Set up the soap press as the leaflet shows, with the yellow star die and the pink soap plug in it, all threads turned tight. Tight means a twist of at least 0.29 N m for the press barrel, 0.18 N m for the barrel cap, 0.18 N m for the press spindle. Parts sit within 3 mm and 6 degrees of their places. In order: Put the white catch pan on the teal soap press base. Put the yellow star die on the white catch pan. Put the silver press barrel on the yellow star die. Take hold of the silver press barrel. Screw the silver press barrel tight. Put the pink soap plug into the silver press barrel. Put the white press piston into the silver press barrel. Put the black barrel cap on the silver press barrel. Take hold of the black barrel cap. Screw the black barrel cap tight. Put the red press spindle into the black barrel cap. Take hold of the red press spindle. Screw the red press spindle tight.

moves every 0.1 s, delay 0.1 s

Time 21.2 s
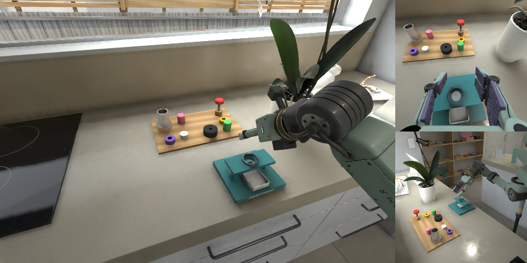C537 R541580352486569571598500519060e598586248 E516537

R486486560501510500500e489468558
R487492559493510499500e481462564
R488498556484509499500
R488501551478509499500
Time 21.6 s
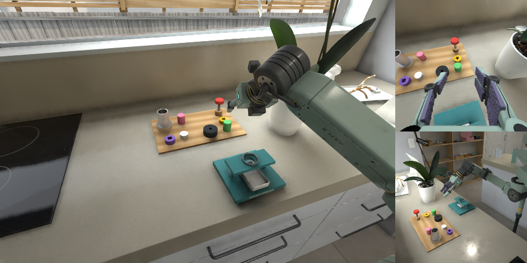C537 R535575377496572569600500505060e593573271 E516537

R489506544474508500500
R491510538472507500500
R492516532472506501500
R492520529473505501500
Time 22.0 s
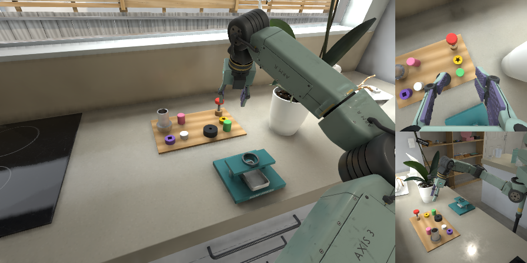C537 R531577395501593536600501495060e575557298 E516537

R493528524476504502500
R494534519479504502500
R497535512486503501500
R499530506494501500500
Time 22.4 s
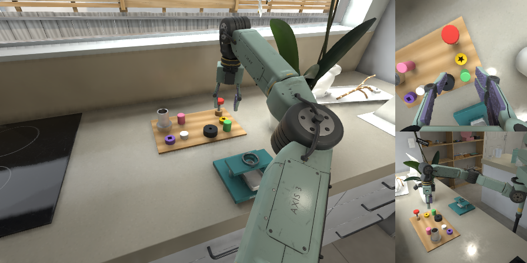C537 R528589405499600503599501488060e552557318 E516537

R501520502498500499500
hold
hold
hold
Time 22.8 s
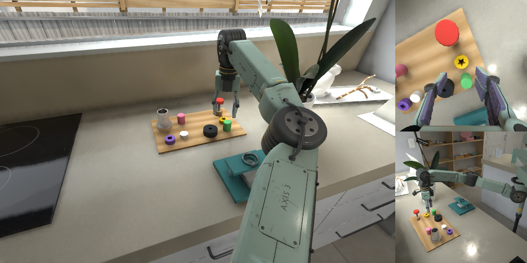C537 R528596406500600500599500488060e548561322 E516537

R501507507
R502514514
R502520515
R501521511
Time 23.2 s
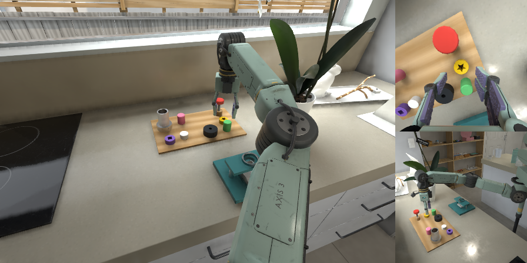C537 R528600409500600500599500488060e546562323 E516537

R501517505
R500512501
R500506500
R500502500
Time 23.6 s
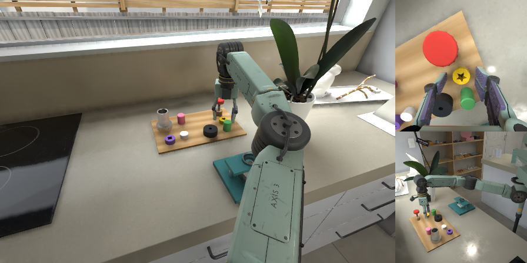C537 R528606411500600500599500488060e544565325 E516537

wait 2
R500500500500500500460
R500500500500500500460
R500500500500500500460
R500500500500500500460
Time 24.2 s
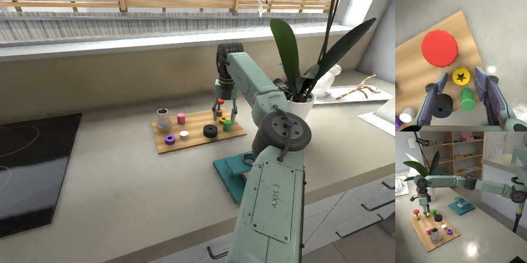C537 R528607411500600500599500488054e545565325 E516537

R500500500500500500460
R500500500500500500462
hold
hold
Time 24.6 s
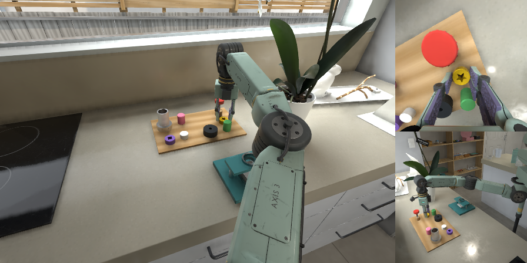C537 R528607411500600500599500488036e545565325 E516537

hold
hold
R500488500
R500473499500501500500
R499456495500504500500
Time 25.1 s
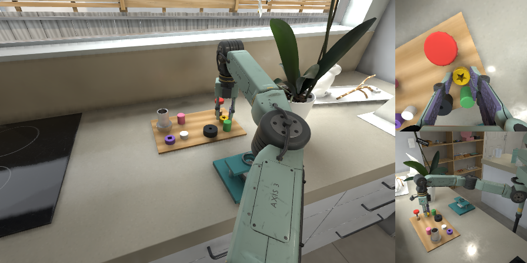C537 R528603411500600500599500488036e544565325 E516537

R500447490500507500500
R500444481500512500500
R500450473500518500500
R500460465500523500500
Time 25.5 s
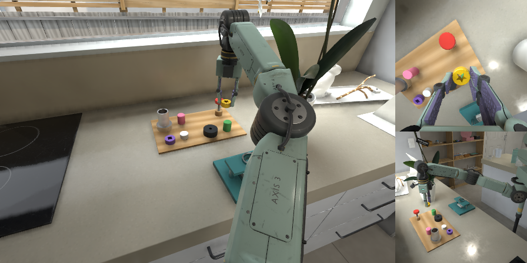C537 R528582405500600501597500474036e542554323 E516537

R500470460499527500500e532489477
R500481457499529501500
R500490456499531501500
R500497455499531501500e534489467
